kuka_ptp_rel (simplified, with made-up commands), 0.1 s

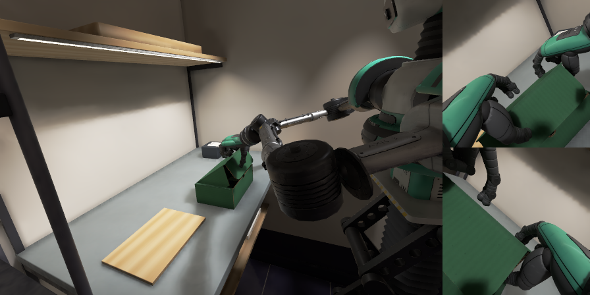R joints 28 69 -43 114 23 -30 53, 542 -250 112, 43 15 -89, 87 17 45, 48, tips 15 16 124, 24 78 125, 6 78 125, -10 41 66, -22 39 60. L joints 74 21 -84 101 27 -57 67, 509 -122 157, 25 -24 -94, -85 42 -33, 67, tips 15 -6 124, 24 -88 125, 7 -87 125, -10 -40 66, -21 -39 60. Torso joints 356. Base. Camera 315 600 441, 30 -91 -30, -95 -29 -8

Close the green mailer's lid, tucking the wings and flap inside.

R: GRIP(44.5)
L: PTP_REL {A1 -0.04, A2 -0.31, A3 -0.01, A4 -0.96, A5 0.22, A6 0.58, A7 -0.42}
L: GRIP(66.0)
